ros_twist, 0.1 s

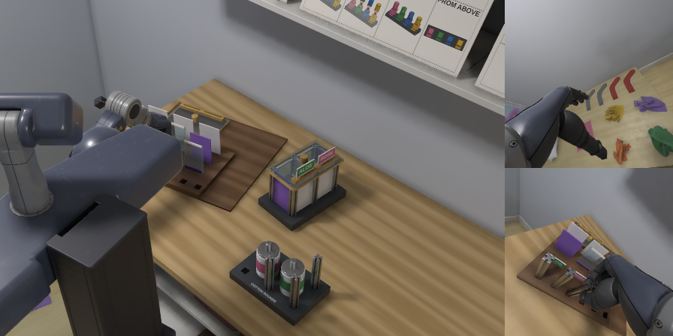R 308 -604 120, 0 0 -100, 6 -100 0, 7, tips 15 30 125, 16 60 126, 7 43 74, -10 40 66, -21 39 59. L 544 -43 337, 0 0 -100, -100 0 0, 96, tips 15 12 123, 21 -106 124, 4 -106 125, -13 -107 122, -28 -104 102. Base. Camera -668 465 1292, 39 -64 -66, -85 -53 1

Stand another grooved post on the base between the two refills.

right_twist: {linear: {x: 0.000, y: 0.000, z: 0.000}, angular: {x: 0.00, y: 0.00, z: 0.00}}
right_gripper: {position: 0.000}
right_thumb: {thumb_x: 0.000, thumb_y: 0.011, thumb_z: 0.000}
right_index: {index_x: 0.005, index_y: -0.021, index_z: 0.001}
right_middle: {middle_x: 0.000, middle_y: 0.000, middle_z: 0.000}
right_ring: {ring_x: 0.000, ring_y: 0.000, ring_z: 0.000}
right_little: {little_x: 0.000, little_y: 0.000, little_z: 0.000}
left_twist: {linear: {x: 0.000, y: 0.000, z: 0.000}, angular: {x: 0.00, y: 0.00, z: 0.00}}
left_gripper: {position: 0.096}
left_thumb: {thumb_x: 0.000, thumb_y: 0.000, thumb_z: 0.000}
left_index: {index_x: 0.000, index_y: 0.000, index_z: 0.000}
left_middle: {middle_x: 0.000, middle_y: 0.000, middle_z: 0.000}
left_ring: {ring_x: 0.000, ring_y: 0.000, ring_z: 0.000}
left_little: {little_x: 0.000, little_y: 0.000, little_z: 0.000}
cmd_vel: {linear: {x: 0.000, y: 0.000}, angular: {z: 0.00}}
